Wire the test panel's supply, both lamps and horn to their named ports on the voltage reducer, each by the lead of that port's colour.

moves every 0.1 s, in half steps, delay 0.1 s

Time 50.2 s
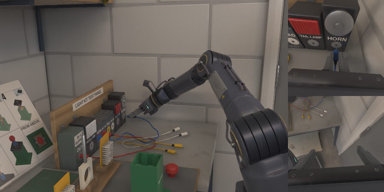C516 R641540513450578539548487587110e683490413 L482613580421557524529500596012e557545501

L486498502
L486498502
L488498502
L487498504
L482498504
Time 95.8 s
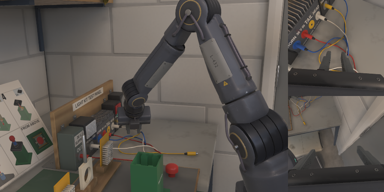C516 R641540513450578539548487587110e683490413 L489606515497579561600500505026e534501451

L532500500498540501500
L534498500497540499500
L534498500499538498500
L533498498500540500500
L532498496500540500500
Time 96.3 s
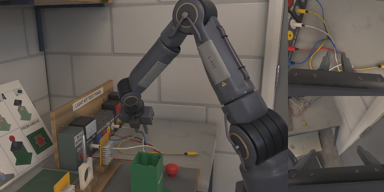C516 R641540513450578539548487587110e683490413 L498606515520580557594500467026e532503453

L532498496500540500500
L532498494500540500500
L532498494500540500500
L533498492500540500500
L532498490498540501500
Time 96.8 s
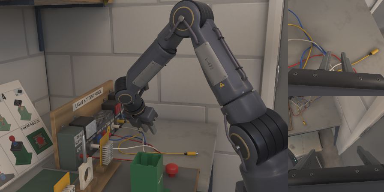C516 R641540513450578539548487587110e683490413 L505606514537580547579500439026e531505456

L532498488498540501500
L532498488500540500500
L533500485500540500500
L532500483501540502500
L534502483501540502500
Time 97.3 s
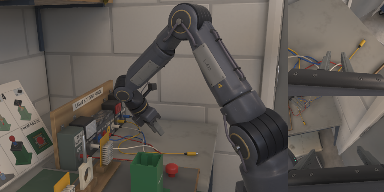C516 R641540513450578539548487587110e683490413 L514607511551581529550500413026e531507459

L532502481500540500500
L533504477498540501500
L532504475498540501500
L533506473500540500500
L533506471500540500500
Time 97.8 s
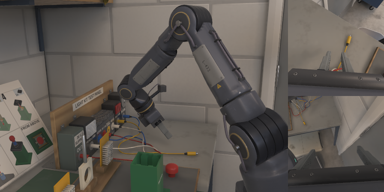C516 R641540513450578539548487587110e683490413 L521608506557581511520499402026e531508461

L532508469501536502500
L532508469501534502500
L526508475500524500500
L513504488500512500500
hold
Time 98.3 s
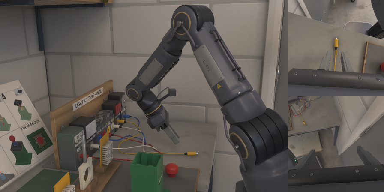C516 R641540513450578539548487587110e683490413 L528610500558582495492500400026e533507462

L501498497
hold
L510502497499500498500
L522510497500498494500
L537524499498496488500
L547534497499492484500
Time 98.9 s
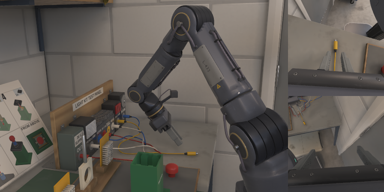C516 R641540513450578539548487587110e683490413 L532613499561579496493500400026e532508464

L546538498500492485500
L534534495
L520528498
L512522498499500498500
L508514498
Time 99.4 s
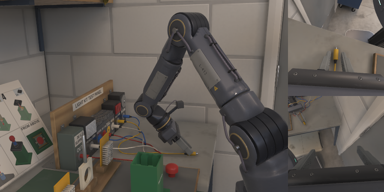C516 R641540513450578539548487587110e683490413 L539621499566575497497500400026e531512467

L504506499
hold
hold
L501498497503500501474
hold
L501498497500500500500
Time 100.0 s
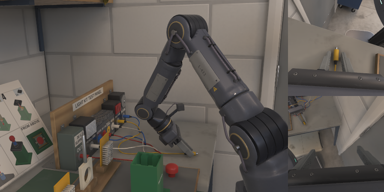C516 R641540513450578539548487587110e683490413 L540622499567574497497500400026e530513469

hold
hold
hold
L500486500
L500466500
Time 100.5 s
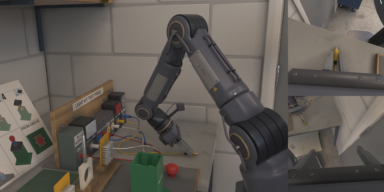C516 R641540513450578539548487587110e683490413 L540622499567574497497500400012e530513469

L498448507500492500500
L495444516500478500500
L490450526500466500500
L485462532500462500500
L482472537500460500500
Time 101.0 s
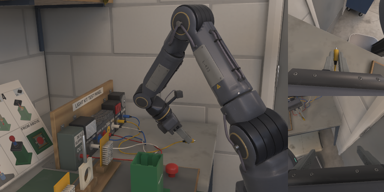C516 R641540513450578539548487587110e683490413 L538610503566574508513499401012e532507461

L481480540502460499500
L481486538502460499500
L480488536501460502500
L479490534501460502500
L481492531500460500500
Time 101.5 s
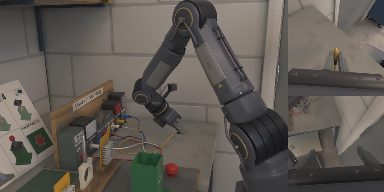C516 R641540513450578539548487587110e683490413 L533606513559575531547500412012e533504457

L478494530500460500500
L478494528500462500500
L477494526501462502500
L476494524501460502500
L474494525500460500500e511492494
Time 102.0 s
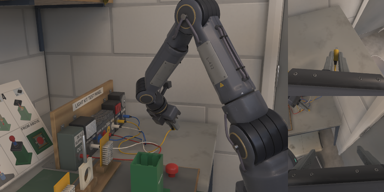C516 R641540513450578539548487587110e683490413 L527605521545575549574500433012e534502454

L474496523500460500500
L474498523501462502500
L473498521503462501500
L473498519502460499500
L472498517500460500500
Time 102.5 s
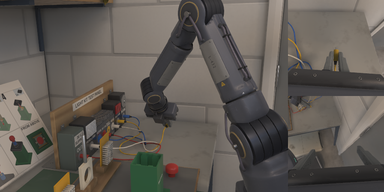C516 R641540513450578539548487587110e683490413 L520605528525574562593500463012e536501452

L474498517500460500500
L471498515501462502500
L471498515501460502500
L471498514500462500500
L470498512500460500500
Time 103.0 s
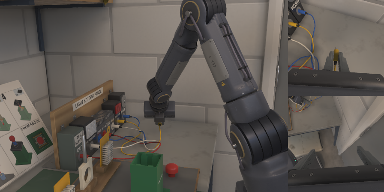C516 R641540513450578539548487587110e683490413 L513605533502574567600500497012e537500452

L468496512500460500500
L468496510501462502500
L467498508501462502500
L468500506500462500500
L468498506500460500500
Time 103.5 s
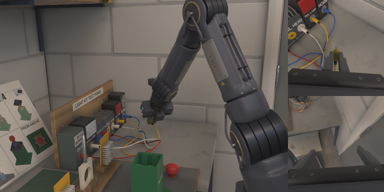C516 R641540513450578539548487587110e683490413 L504605536479574563595500532012e539500454

L464496507500460500500
L464496505501460502500
L461498502501460502500
L463498501501460502500
L460500500500458500500
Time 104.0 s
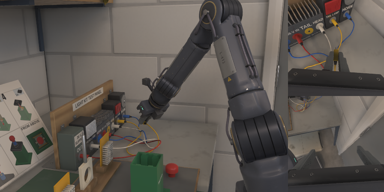C516 R641540513450578539548487587110e683490413 L495605537458574552578500562012e552502466

L461502498500460500500
L458504494500460500500
L458506493500460500500
L455510491500460500500
L455514491501462502500
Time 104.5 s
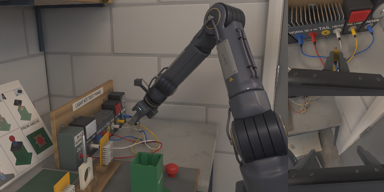C516 R641540513450578539548487587110e683490413 L485606537443575534551500586012e557508475

L452520494501466502500
L449526499500472500500
L454528502500480500500
L465522503
L480514502
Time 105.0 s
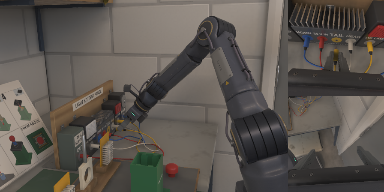C516 R641540513450578539548487587110e683490413 L472613537436574519529501596012e554517484

hold
hold
hold
L492496502
L485496505
L482496504
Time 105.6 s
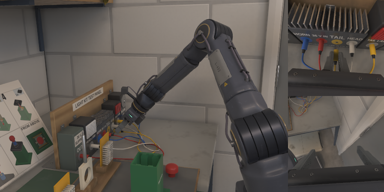C516 R641540513450578539548487587110e683490413 L470614537436574519529500596012e552519486

L486498502
L487498504
L487498504
L485498505
L481498506
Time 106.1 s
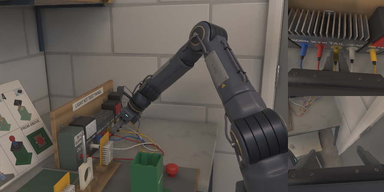C516 R641540513450578539548487587110e683490413 L467614538436574518529501596012e548520486

L477498507
L471498509
L473498509
L481498506
L489498504
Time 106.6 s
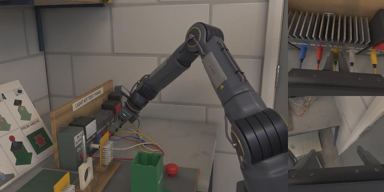C516 R642540513450578539548487587110e683490413 L465614539437576518528501596012e545521485

L496498501
L500498500
L502496499
hold
L502496499
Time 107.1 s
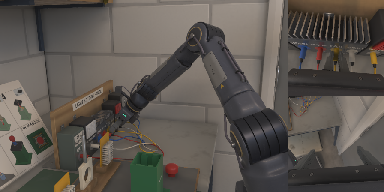C516 R641540513450578539548487587110e683490413 L465614539436575519529501596012e546521485

hold
hold
L502496499502500499514
hold
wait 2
L501498497501500502500
